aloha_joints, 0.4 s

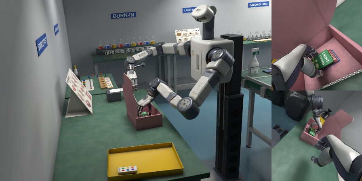R joints 76 68 -87 97 128 -58 -72, 497 -256 942, 2 18 -98, 9 98 18, 36, tips 15 22 124, 21 72 125, 4 72 125, -12 73 122, -27 75 109. L joints 47 19 -72 109 15 -95 77, 493 3 843, -1 -1 -100, -100 -7 1, 63, tips 15 -7 125, 21 -85 126, 4 -86 125, -13 -85 121, -28 -85 110. Torso joints 702. Base. Camera 815 1592 1544, -16 -94 -31, -98 19 -7
[0.814, 0.333, -1.262, 1.899, 0.258, -1.665, 1.342, 0.65, 0.015, -0.007, 0.125, 0.021, -0.085, 0.126, 0.004, -0.086, 0.125, -0.013, -0.085, 0.121, -0.028, -0.085, 0.110, 1.333, 1.181, -1.523, 1.690, 2.242, -1.018, -1.252, 0.37, 0.015, 0.022, 0.124, 0.021, 0.072, 0.125, 0.004, 0.072, 0.125, -0.012, 0.073, 0.122, -0.027, 0.075, 0.109, 0.702, 0.000, 0.000, 0.000]

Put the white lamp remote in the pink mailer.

[0.818, 0.332, -1.258, 1.904, 0.263, -1.672, 1.340, 0.68, 0.015, -0.006, 0.124, 0.021, -0.089, 0.126, 0.004, -0.086, 0.125, -0.013, -0.088, 0.121, -0.028, -0.090, 0.109, 1.333, 1.181, -1.523, 1.690, 2.242, -1.018, -1.252, 0.37, 0.016, 0.021, 0.124, 0.021, 0.072, 0.125, 0.004, 0.072, 0.125, -0.012, 0.074, 0.122, -0.027, 0.075, 0.109, 0.702, 0.000, 0.000, 0.000]
